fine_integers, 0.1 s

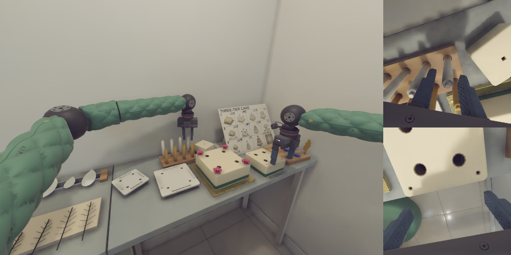R 752 -368 100, 0 0 -100, 48 -88 0, 108. L 909 85 119, 0 0 -100, -2 -100 0, 34. Base. Head 4 20. Camera 156 4 467, 93 7 -35, 8 -100 0
75192,-36811,9995,30414,7850,-30,10778,90937,8472,11851,-31408,265,0,3354,0,0,0,765,3463

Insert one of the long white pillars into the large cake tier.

75210,-36800,9986,30413,7849,-33,10778,90944,8476,11796,-31415,267,4,1054,-2,-1,-4,761,3465
